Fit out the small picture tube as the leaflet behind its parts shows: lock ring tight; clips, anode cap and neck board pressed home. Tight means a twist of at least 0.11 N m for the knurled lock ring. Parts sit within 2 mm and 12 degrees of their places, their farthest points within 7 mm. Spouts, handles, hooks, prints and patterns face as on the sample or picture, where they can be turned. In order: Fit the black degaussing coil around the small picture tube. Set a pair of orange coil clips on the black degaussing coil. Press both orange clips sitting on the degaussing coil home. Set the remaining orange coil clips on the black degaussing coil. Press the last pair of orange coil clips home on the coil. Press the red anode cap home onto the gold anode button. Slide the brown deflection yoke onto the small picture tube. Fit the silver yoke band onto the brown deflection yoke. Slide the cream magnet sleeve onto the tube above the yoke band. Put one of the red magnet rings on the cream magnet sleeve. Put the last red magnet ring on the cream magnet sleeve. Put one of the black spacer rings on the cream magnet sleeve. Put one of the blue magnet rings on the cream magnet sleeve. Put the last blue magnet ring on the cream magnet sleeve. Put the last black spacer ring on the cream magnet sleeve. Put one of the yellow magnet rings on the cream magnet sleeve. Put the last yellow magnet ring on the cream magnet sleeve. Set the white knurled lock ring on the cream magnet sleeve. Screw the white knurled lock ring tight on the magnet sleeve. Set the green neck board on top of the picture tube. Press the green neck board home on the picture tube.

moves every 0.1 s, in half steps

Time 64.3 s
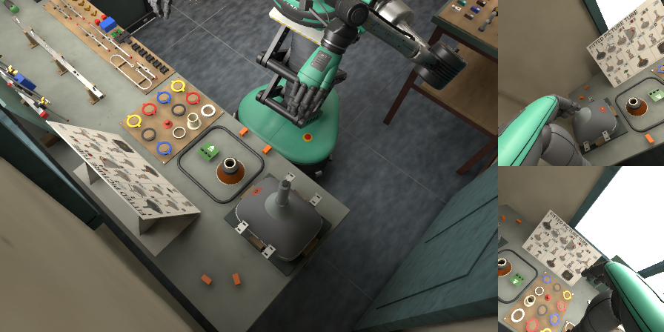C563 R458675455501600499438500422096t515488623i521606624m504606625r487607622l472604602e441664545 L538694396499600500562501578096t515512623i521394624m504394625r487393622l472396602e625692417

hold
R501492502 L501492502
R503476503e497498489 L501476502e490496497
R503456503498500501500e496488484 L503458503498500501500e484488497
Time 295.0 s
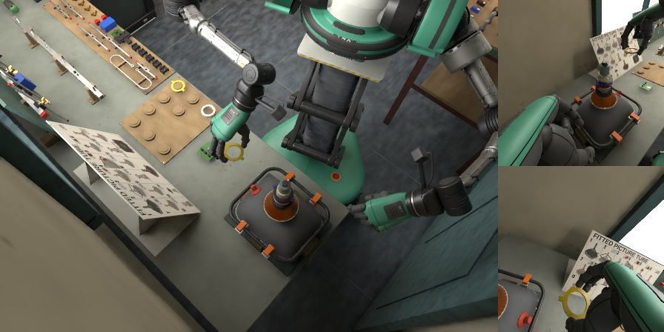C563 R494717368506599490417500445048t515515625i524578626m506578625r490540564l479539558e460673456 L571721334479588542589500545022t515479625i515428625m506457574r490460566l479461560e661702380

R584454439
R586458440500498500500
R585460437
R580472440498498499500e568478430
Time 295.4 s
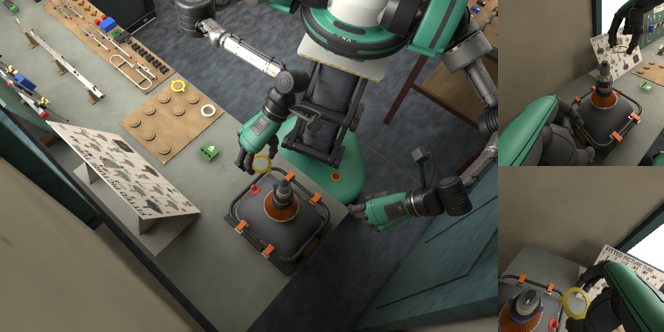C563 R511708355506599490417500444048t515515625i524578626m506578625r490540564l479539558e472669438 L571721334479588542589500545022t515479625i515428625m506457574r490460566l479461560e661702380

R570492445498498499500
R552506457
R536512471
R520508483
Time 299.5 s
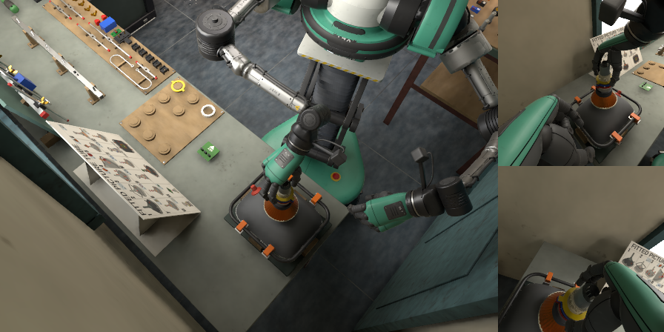C563 R524726345508599489418500443055t514511625i524582626m506582625r490540564l479539558e482676428 L571721334479588542589500545022t515479625i515428625m506457574r490460566l479461560e661702380

Rr500500502
Rl500500501
R499496502
R496486505
R490476512500498500500
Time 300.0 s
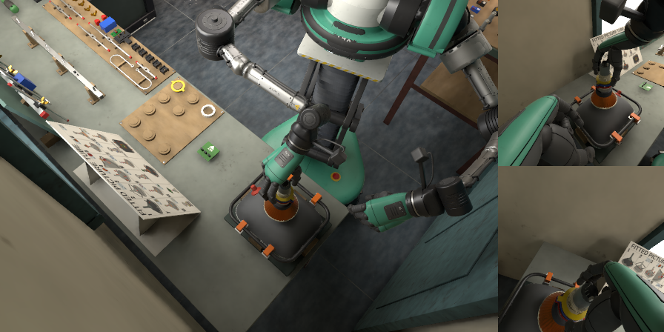C563 R523725345508599489418500443058t514510625i524583626m506583625r490540566l478539559e481676428 L571721334479588542589500545022t515479625i515428625m506457574r490460566l479461560e661702380

R476474533500492500500
R459476557500486500500e441486554
R445478576500480500500e423484580
R436480586500478500500
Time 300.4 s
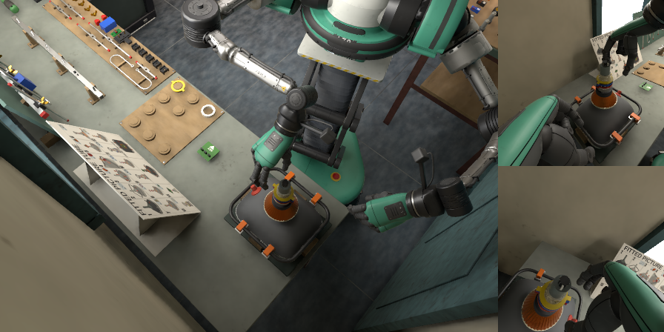C563 R516720355509599489424499436058t514510625i524583626m506583625r490540566l478539559e471673438 L571721334479588542589500545022t515479625i515428625m506457574r490460566l479461560e661702380

R433490589500478500500
R433502589502478501500
R434518585502478501500
R432530582502478501500
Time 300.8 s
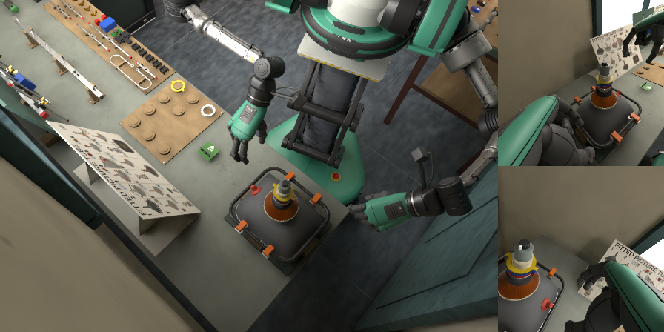C563 R503721374510599491435499424058t514510625i524583626m506583625r490540566l478539559e457675462 L571721334479588542589500545022t515479625i515428625m506457574r490460566l479461560e661702380

R432542578502480501500e467514628
R432548576502482501500e480512627
R435554573502482501500
R436556571500482500500
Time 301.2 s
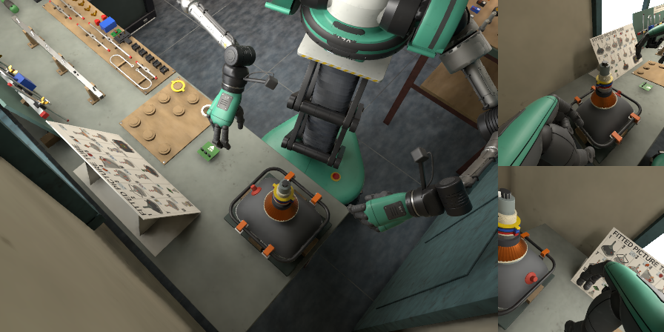C563 R489730390511599493446500416058t514510625i524583626m506583625r490540566l478539559e453678488 L571721334479588542589500545022t515479625i515428625m506457574r490460566l479461560e661702380

R436558571500484500500
R436560571500486500500
R438560572499486502500
R439558574499486502500
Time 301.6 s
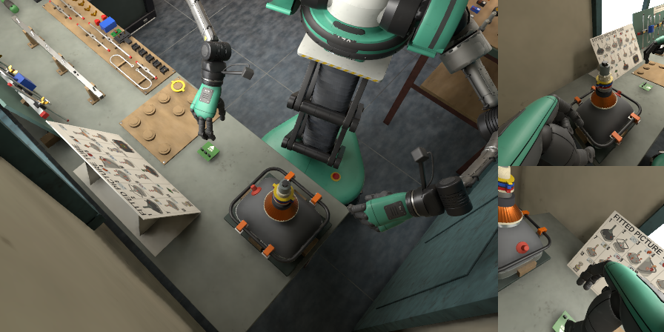C563 R476743404511599494456500410058t514510625i524583626m506583625r490540566l478539559e457680510 L571721334479588542589500545022t515479625i515428625m506457574r490460566l479461560e661702380

R440556576502488501500
R442554579502490501500
R444552579500490500500
R445550584500492500500e539486561
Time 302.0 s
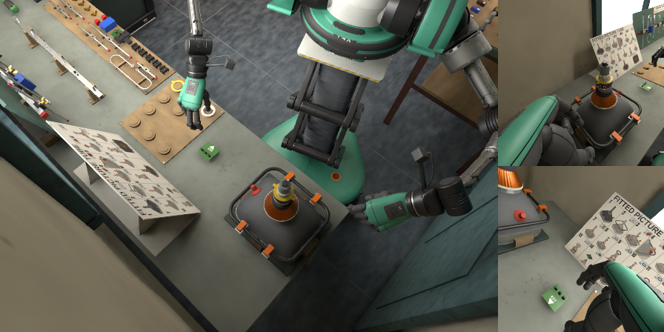C563 R464754421512599495464500407058t514510625i524583626m506583625r490540566l478539559e464677526 L571721334479588542589500545022t515479625i515428625m506457574r490460566l479461560e661702380

R444546586500494500500e538486555
R446542586499494502500e534482541
R447542589e531476536
R449540591502496501500e528478531
